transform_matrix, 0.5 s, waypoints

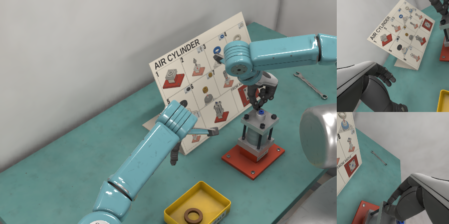R 546 -122 172, 0 0 -100, -11 -99 0, 0, tips 14 37 124, 17 54 123, 6 45 63. L 525 190 172, 0 0 -100, -96 28 0, 57, tips 15 -10 124, 21 -83 126, 4 -83 125. Base. Camera -159 616 1005, 64 -40 -66, -52 -85 0
right matrix: 0.994 -0.110 0.004 0.546 -0.110 -0.994 0.002 -0.122 0.004 -0.002 -1.000 0.172; gripper: 0.000; thumb: 0.014 0.037 0.124; index: 0.017 0.054 0.123; middle: 0.006 0.045 0.063
left matrix: -0.282 -0.960 0.003 0.525 -0.960 0.282 0.003 0.190 -0.004 -0.002 -1.000 0.172; gripper: 0.057; thumb: 0.015 -0.010 0.124; index: 0.021 -0.083 0.126; middle: 0.004 -0.083 0.125
base: 0.000 0.000 0.000

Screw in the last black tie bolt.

right matrix: 0.952 -0.305 -0.001 0.546 -0.305 -0.952 0.002 -0.122 -0.001 -0.002 -1.000 0.175; thumb: 0.014 0.034 0.124; index: 0.017 0.056 0.123
left matrix: -0.282 -0.959 0.002 0.526 -0.959 0.282 0.002 0.189 -0.003 -0.002 -1.000 0.172; gripper: 0.058
